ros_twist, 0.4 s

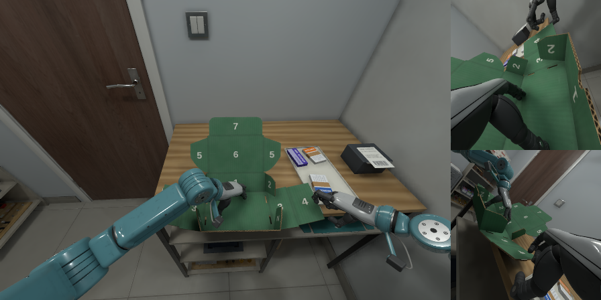R 421 -311 55, 34 29 -90, 68 59 44, 30, tips 17 16 107, 16 78 108, 6 43 74. L 471 -36 15, 2 -1 -100, -61 79 -3, 96, tips 16 10 122, 22 -106 124, 4 -106 125. Base. Head -2 42. Camera 165 -3 550, 74 -3 -67, -4 -100 0

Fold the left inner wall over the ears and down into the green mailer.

right_twist: {linear: {x: 0.002, y: -0.003, z: 0.190}, angular: {x: 0.08, y: 0.06, z: 0.04}}
right_gripper: {position: 0.030}
right_thumb: {thumb_x: 0.000, thumb_y: 0.000, thumb_z: 0.000}
right_index: {index_x: 0.000, index_y: 0.000, index_z: 0.000}
right_middle: {middle_x: 0.000, middle_y: 0.000, middle_z: 0.000}
left_twist: {linear: {x: 0.000, y: 0.000, z: 0.000}, angular: {x: 0.00, y: 0.00, z: 0.00}}
left_gripper: {position: 0.096}
left_thumb: {thumb_x: 0.000, thumb_y: 0.000, thumb_z: 0.000}
left_index: {index_x: 0.000, index_y: 0.000, index_z: 0.000}
left_middle: {middle_x: 0.000, middle_y: 0.000, middle_z: 0.000}
cmd_vel: {linear: {x: 0.000, y: 0.000}, angular: {z: 0.000}}
head: {pan: 0.00, tilt: 0.00}
